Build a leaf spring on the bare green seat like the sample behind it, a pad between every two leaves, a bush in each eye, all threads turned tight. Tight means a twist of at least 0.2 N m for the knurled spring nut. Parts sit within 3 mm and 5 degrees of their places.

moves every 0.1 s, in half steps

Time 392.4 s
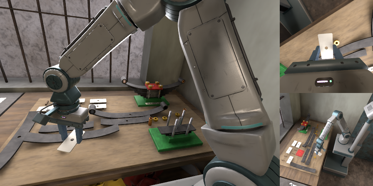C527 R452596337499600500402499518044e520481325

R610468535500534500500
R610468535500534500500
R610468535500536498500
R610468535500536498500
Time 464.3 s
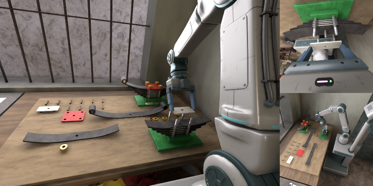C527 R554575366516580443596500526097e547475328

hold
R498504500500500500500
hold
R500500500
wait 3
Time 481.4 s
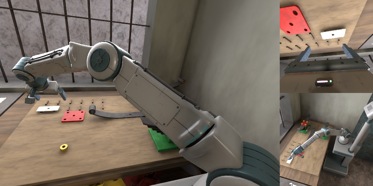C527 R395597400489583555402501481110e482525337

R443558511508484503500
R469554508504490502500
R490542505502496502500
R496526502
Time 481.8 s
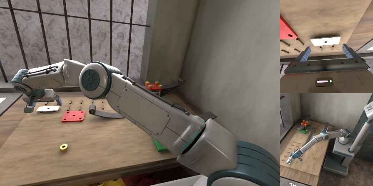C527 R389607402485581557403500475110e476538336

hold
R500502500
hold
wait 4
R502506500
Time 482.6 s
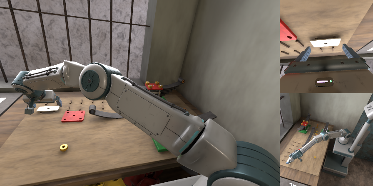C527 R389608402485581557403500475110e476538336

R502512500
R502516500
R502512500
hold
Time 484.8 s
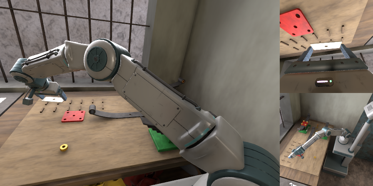C527 R402594400498581559400499497097e481523334

R581486490500542498500e524458498
R581486488498542498500
R579486488498542500500
R579484488500540500500
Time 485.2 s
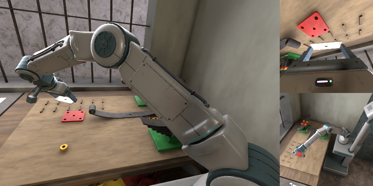C527 R418591397515581557404499526097e486514334

R579486486500540498500
R579488486498540498500
R579486486498542500500
R579484486500542500500
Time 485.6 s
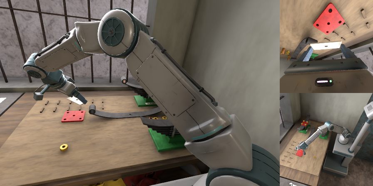C527 R434589394531581550415500553097e491507333

R579484486500540500500
R577486486500540498500
R577486486498540500500
R578486484498542500500
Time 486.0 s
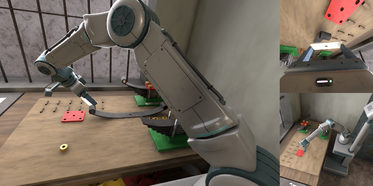C527 R450586391543581539433500574097e496501332

R578484484500542500500
R576484484500540498500
R576486484500540498500
R576486484500540500500
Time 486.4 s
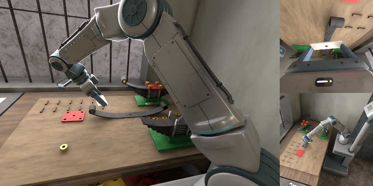C527 R466583387553581525457500590097e502496332

R578486484498540500500
R576484484498540500500
R574484484498542500500
R574484482500542500500
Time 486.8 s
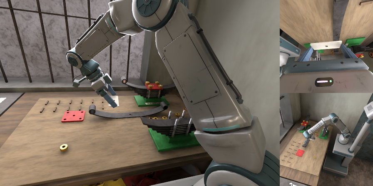C527 R481580383558581509485500599097e509490332

R574486482500540500500
R574486482500540500500
R574486484498540500500
R572484484498540500500
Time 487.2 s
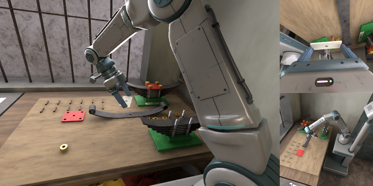C527 R496577379558581492513500599097e516485331

R572484484500540498500
R570486484500540498500
R570486484500540500500
R572486484500540500500
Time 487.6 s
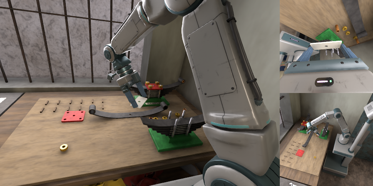C527 R510574376553581476541500591097e524481330

R572484484500540500500
R570484484498540500500
R569486486498542500500
R569486486500540500500
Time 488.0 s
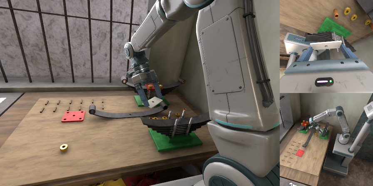C527 R525571372544581461566500576097e532477328

R570486484500540500500
R567484485500540500500
R567484485500540500500
R567486487500540500500
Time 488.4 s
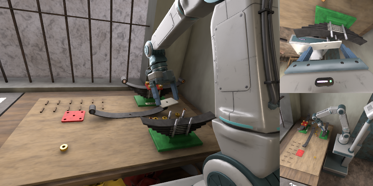C527 R539568369531581451584500554097e539474325

R567488485500540500500
R565498487498538500500
R561512489498536498500
R543534493500526498500
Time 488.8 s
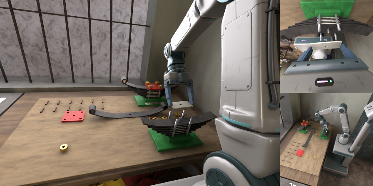C527 R551568366518581444595500530097e545473324

R526550496500516500500
R510546497500506500500
R504532500
R500516500
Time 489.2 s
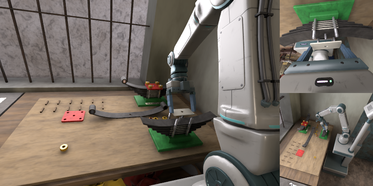C527 R554577365515581443597500526097e545475328

R500506500
hold
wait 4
R500508500500502500500
R500518500500502502500
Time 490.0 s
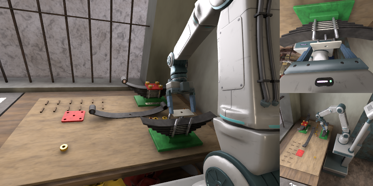C527 R554578365515581443597500526097e545475329

R502524500
R500524500
R500524500
R500524500
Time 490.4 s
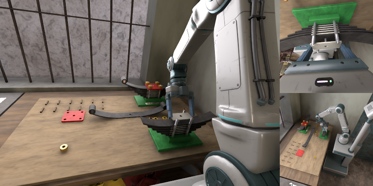C527 R554582365514581443597501525097e545477332

R500526500
R500526500
R500522500
R500516500502500500500
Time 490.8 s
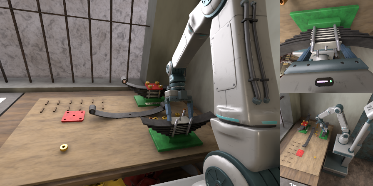C527 R554588365514581443597501525097e544479335

R500508500
hold
hold
R500500500500500500500
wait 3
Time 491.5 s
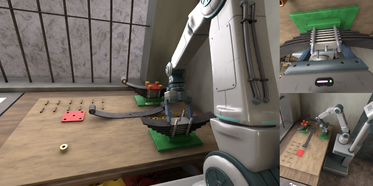C527 R554588365515581444597500525097e544479335

R500500500500500500510
R500500500500500500508
hold
hold
R500494500
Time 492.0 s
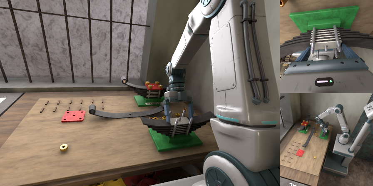C527 R554588365515581444597500525105e544479335

R500476500500500502500
R498450502500498502500
R496422504502496502500
R487412509504488502500
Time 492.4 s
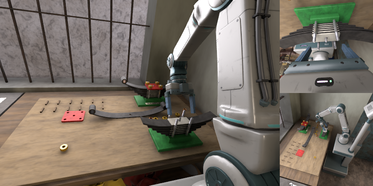C527 R553577366515582445596501527105e545476330

R476426518508478503500
R466458527510468503500
R457496533512464505500
R457522533513462507460
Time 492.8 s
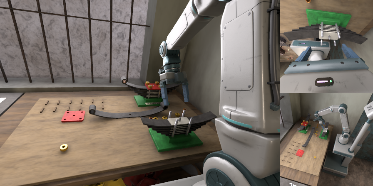C527 R546570372524586455588501548105e544473324

R457536533513462509460
R457540533511464509461
R455542533511464509500
R455542533511464511500
